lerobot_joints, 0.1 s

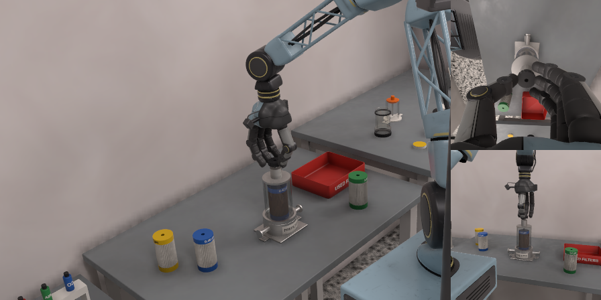R joints 44 27 51 110 -25 56 15, 646 -34 238, -1 0 -100, 100 8 -1, 31, tips 0 -27 176, 30 20 177, 0 27 178, -30 20 176. Torso joints 468. Camera -479 936 966, 74 -53 -42, -62 -78 -11
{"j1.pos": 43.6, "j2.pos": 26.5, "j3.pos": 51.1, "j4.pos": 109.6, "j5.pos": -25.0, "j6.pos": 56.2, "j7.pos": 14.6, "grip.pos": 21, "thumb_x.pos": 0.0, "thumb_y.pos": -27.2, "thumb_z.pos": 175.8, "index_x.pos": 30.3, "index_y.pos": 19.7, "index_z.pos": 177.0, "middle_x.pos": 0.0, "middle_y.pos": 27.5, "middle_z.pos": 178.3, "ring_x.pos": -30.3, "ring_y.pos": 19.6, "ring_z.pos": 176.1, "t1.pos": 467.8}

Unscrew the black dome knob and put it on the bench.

{"j1.pos": 47.3, "j2.pos": 29.2, "j3.pos": 56.6, "j4.pos": 109.3, "j5.pos": -28.5, "j6.pos": 57.7, "j7.pos": -7.8, "grip.pos": 11, "thumb_x.pos": 0.0, "thumb_y.pos": -18.4, "thumb_z.pos": 173.5, "index_x.pos": 30.3, "index_y.pos": 19.6, "index_z.pos": 177.0, "middle_x.pos": 0.0, "middle_y.pos": 18.0, "middle_z.pos": 175.7, "ring_x.pos": -30.3, "ring_y.pos": 19.2, "ring_z.pos": 176.0, "t1.pos": 467.8}
